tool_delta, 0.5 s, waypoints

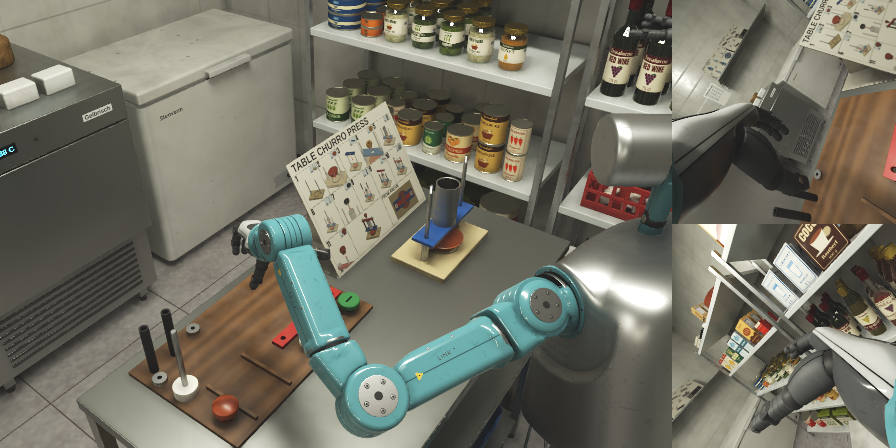R 651 444 1319, -81 -3 58, 58 2 81, 96, tips 15 -12 123, 21 106 124, 4 106 125. L -170 753 902, -31 94 13, 38 25 -89, 69, tips 15 -5 124, 24 -88 125, 7 -88 126. Base. Camera 991, 0 59 81, 100 0 0

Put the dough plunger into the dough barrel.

R500500500 L349562548504519474500t500500500i500500500m500500500
